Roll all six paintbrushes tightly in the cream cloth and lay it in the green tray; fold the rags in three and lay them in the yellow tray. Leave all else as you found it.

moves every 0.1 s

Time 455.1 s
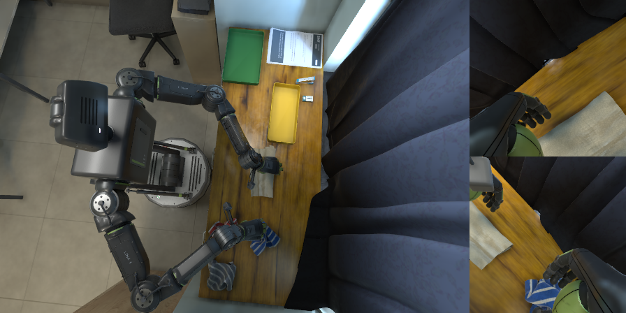C579 R518755229500600500599500514044t515518624i521576625m504576625r487577621l472579610e432702181 L539777287500600500400500509060t515491624i521416625m504416625r487415622l472413610e477727358

L502504501t500501500i500499500m500499500r500498500
L502505501500499500500
L503505501i500499500m500499500l500499500
L502504501499499500500
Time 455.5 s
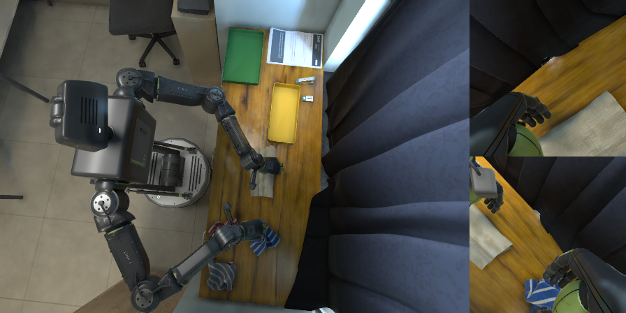C579 R518755229500600500599500514044t515518624i521576625m504576625r487577621l472579610e432702181 L540779287500600500400500508062t515491624i521415625m504415625r487414622l472412609e477728356

L501502501
hold
hold
hold
L499500501
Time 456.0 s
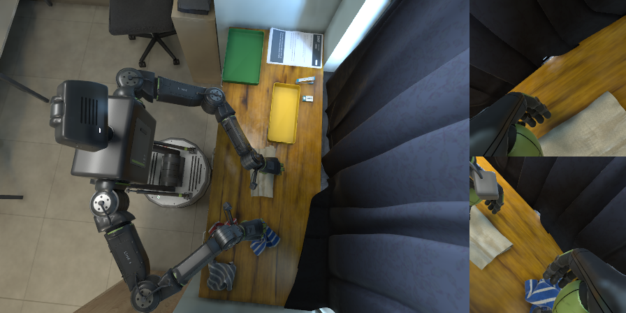C579 R518755229500600500599500514044t515518624i521576625m504576625r487577621l472579610e432702181 L541780287500600500400500507062t515491624i521414625m504414625r487414622l472411609e477728356

L499501501
L499502501
L499503501
L499505501
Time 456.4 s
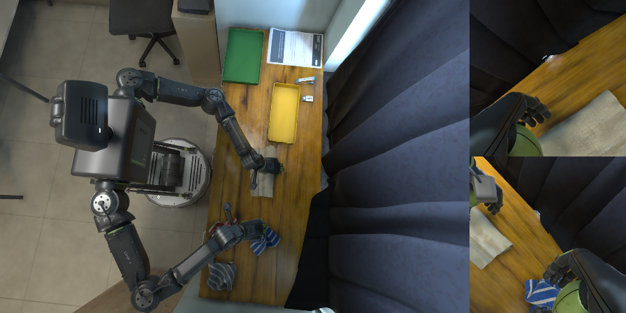C579 R518755229500600500599500514044t515518624i521576625m504576625r487577621l472579610e432702181 L541782287500600500400500507062t515491624i521414625m504414625r487414622l472411609e477729356

L499505501
L499505500
L498505500
L498505501
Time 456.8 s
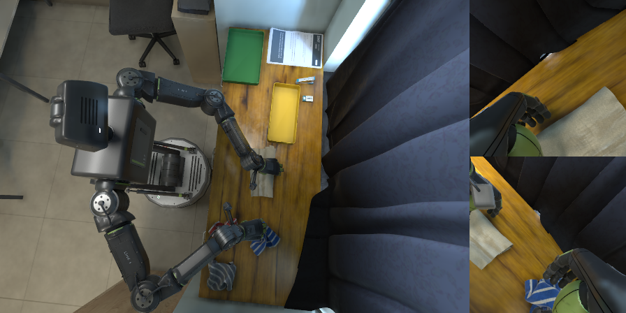C579 R518755229500600500599500514044t515518624i521576625m504576625r487577621l472579610e432702181 L541785287500600500400500507062t515491624i521414625m504414625r487414622l472411609e476730355

L499504501
L499504502
L499504501
L499505501
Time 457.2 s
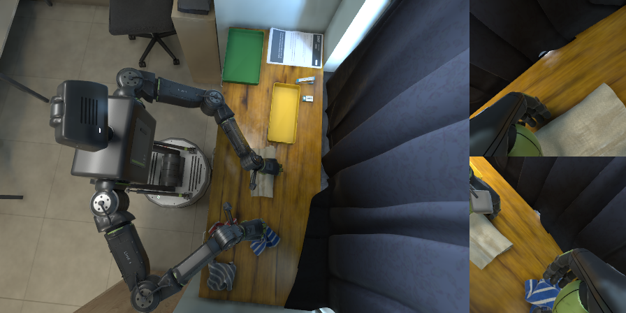C579 R518755229500600500599500514044t515518624i521576625m504576625r487577621l472579610e432702181 L541787287500600500400500507062t515491624i521414625m504414625r487414622l472411609e476731355

L499504500r500501500
L499503501501500500500
L499502501
L499501501
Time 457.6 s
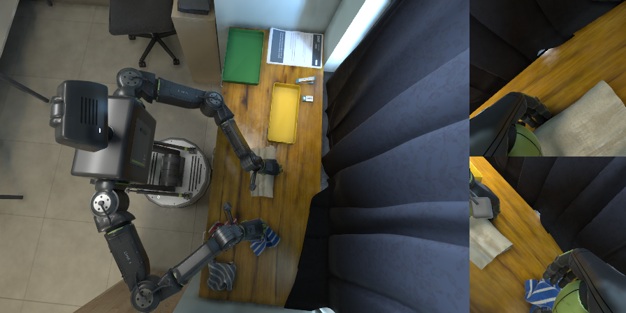C579 R518755229500600500599500514044t515518624i521576625m504576625r487577621l472579610e432702181 L541789287500600501400500507062t514491624i521414625m504414625r487414622l472411609e475732354

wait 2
Li500501500m500501500
Ll500499499
Lt501499500r500501500l501500500
L498499501i500501500m500501500l500501500
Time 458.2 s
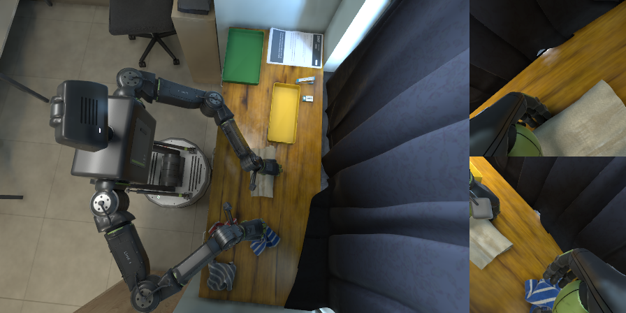C579 R518755229500600500599500514044t515518624i521576625m504576625r487577621l472579610e432702181 L541789287500600501400500507061t515491624i521415625m504415625r487415622l473412610e475732354

Lt500498500l500502500
L498499501t500496500i500502500r500506500l500506499
L498499501t500491500i500504500m500502500
L497499501t500497500i500501500m500501500l500504499
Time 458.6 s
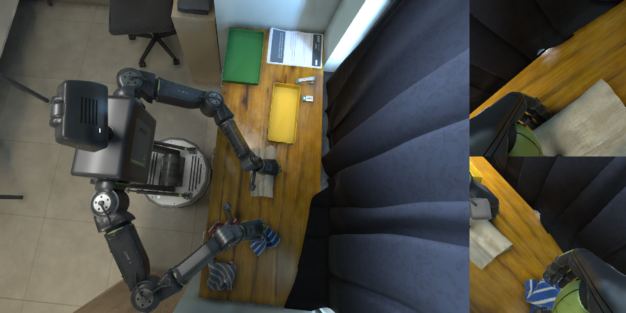C579 R518755229500600500599500514044t515518624i521576625m504576625r487577621l472579610e432702181 L540789287500600501400500507053t515485624i521418625m504417625r487420622l473418609e475732354

Lt500494500i500504500m500503500r500503500l500502500
L498498501t500492499i500506499m500504499r500503500l500503500
L497498501
L497499501499500499500t500493499i500505500m500504500r500504500l500504500
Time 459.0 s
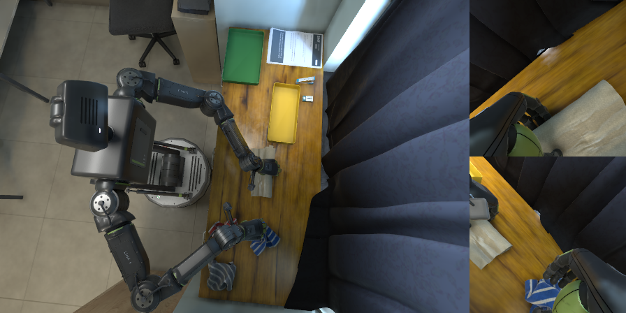C579 R518755229500600500599500514044t515518624i521576625m504576625r487577621l472579610e432702181 L539789287500600500400500507044t515480624i521422625m504420624r487423622l473422609e475732355

Lt500497500m500503500r500504500
L498499501i500503500
L497499501t500502501i500501500m500501501r500499500l500497500
Lt500503501i500502500m500502501l500497500
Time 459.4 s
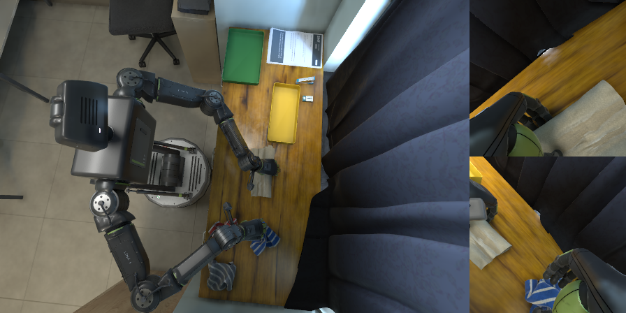C579 R518755229500600500599500514044t515518624i521576625m504576625r487577621l472579610e432702181 L539789287501600500400501507044t515481624i521422625m504422625r487424622l473422609e475733356

L498499501t500501500m500501500r501499500l500499500
L497499501t500496500r500504500l500504500
Lt501491499i500503500m500502500
L498499502t501488498i500505499
